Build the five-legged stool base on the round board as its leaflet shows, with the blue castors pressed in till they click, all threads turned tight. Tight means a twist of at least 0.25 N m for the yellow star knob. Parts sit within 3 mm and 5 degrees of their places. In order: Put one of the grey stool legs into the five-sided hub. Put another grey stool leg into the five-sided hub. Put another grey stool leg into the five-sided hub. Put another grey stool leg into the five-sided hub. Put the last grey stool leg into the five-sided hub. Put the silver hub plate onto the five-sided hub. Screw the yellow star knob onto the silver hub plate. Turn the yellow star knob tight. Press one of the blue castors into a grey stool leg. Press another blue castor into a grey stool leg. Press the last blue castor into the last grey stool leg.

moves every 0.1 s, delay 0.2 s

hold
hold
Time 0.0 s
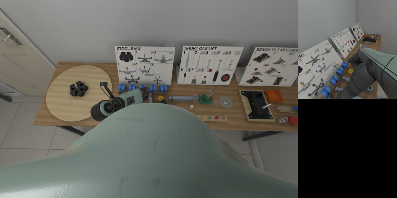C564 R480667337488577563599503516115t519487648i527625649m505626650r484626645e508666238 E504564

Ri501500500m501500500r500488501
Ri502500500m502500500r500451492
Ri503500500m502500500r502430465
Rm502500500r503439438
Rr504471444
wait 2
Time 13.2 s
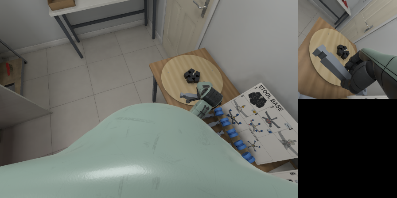C564 R584689340526597497512500599020t520535648i530574650m508574649r486552568e514666256 E504564

B546500500
B551500500
Rt503530490 B555500500
B557500501
B557500501
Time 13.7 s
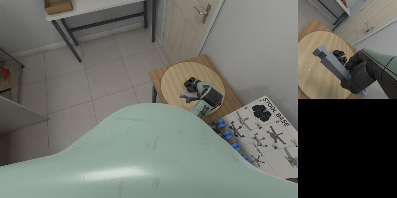C564 R584690340526597497512500599020t520535648i530574650m508574649r486552568e514665255 E504564

B554500501
B549500500
B542500500
B533500500
B523500500
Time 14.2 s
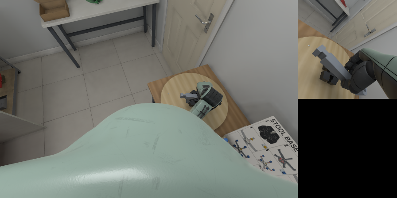C564 R584690339526597497512500599020t520535648i530573650m508574649r486552568e514665254 E504564

B513500500
hold
hold
hold
hold
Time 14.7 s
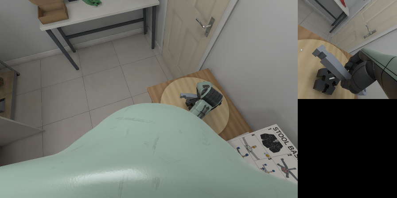C564 R584690340526597497512500599020t520535649i530573650m508574649r486552568e514665255 E504564

hold
E498500
E484498
E457493
E424488
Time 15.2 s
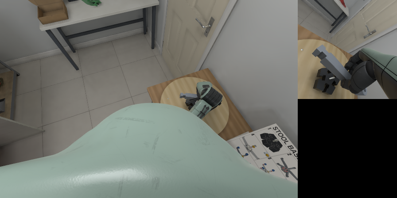C564 R582690341526597497510500600020t520535649i530573650m508574649r486552568e513665255 E503564

E393483
E370480
E358478
E358479
E372481
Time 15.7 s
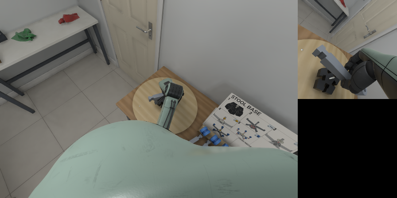C559 R511691366523597512455500589020t520535649i530573650m508574649r486552568e499667256 E471559

E396484
E430489
hold
hold
hold
